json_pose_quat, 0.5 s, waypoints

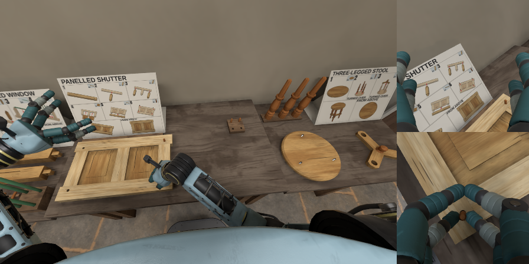R 334 131 87, 25 46 -85, 86 -50 -2, 0, tips 19 -5 131, 19 9 131, -19 10 132, -19 -12 132. L 436 317 361, 80 -60 -7, -60 -76 -25, 112, tips 19 66 131, 19 -66 131, -19 -66 131, -19 66 131. Base. Camera 123 -5 677, 56 -6 -83, -10 -100 0
{"right": {"position": [0.334, 0.131, 0.087], "rotation": [0.143, -0.834, -0.478, -0.234], "gripper": 0.000, "thumb": [0.019, -0.005, 0.131], "index": [0.019, 0.009, 0.131], "middle": [-0.019, 0.010, 0.132], "ring": [-0.019, -0.012, 0.132]}, "left": {"position": [0.436, 0.317, 0.361], "rotation": [0.132, 0.658, -0.319, 0.669], "gripper": 0.112, "thumb": [0.019, 0.066, 0.131], "index": [0.019, -0.066, 0.131], "middle": [-0.019, -0.066, 0.131], "ring": [-0.019, 0.066, 0.131]}, "base": [0.000, 0.000, 0.000]}

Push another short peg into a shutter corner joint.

{"right": {"position": [0.334, 0.132, 0.076], "thumb": [0.019, -0.002, 0.130], "index": [0.019, 0.005, 0.129], "middle": [-0.019, 0.004, 0.129], "ring": [-0.019, -0.005, 0.129]}, "left": {"rotation": [0.132, 0.658, -0.320, 0.669]}}
